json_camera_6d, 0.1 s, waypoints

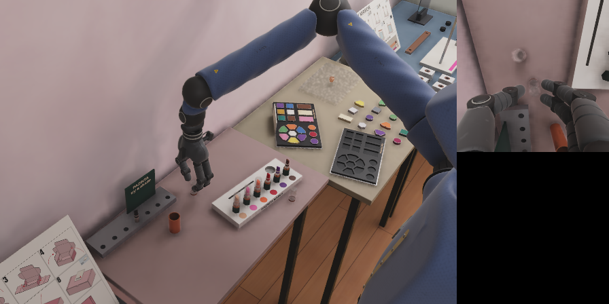R -114 91 1629, -4 77 64, 70 47 -54, 29, tips 0 -26 176, 15 25 178, -15 25 178. Camera 1211, 4 -75 -66
{"arm": {"position": [-0.114, 0.091, 1.629], "rotation": [0.715, -0.424, 0.556, 0.698, 0.474, -0.536], "gripper": 0.029, "thumb": [0.000, -0.026, 0.176], "index": [0.015, 0.025, 0.178], "middle": [-0.015, 0.025, 0.178]}}

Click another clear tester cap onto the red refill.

{"arm": {"position": [-0.115, 0.096, 1.633], "rotation": [0.720, -0.422, 0.551, 0.693, 0.476, -0.541], "gripper": 0.029, "thumb": [0.000, -0.026, 0.176], "index": [0.015, 0.026, 0.178], "middle": [-0.015, 0.026, 0.178]}}
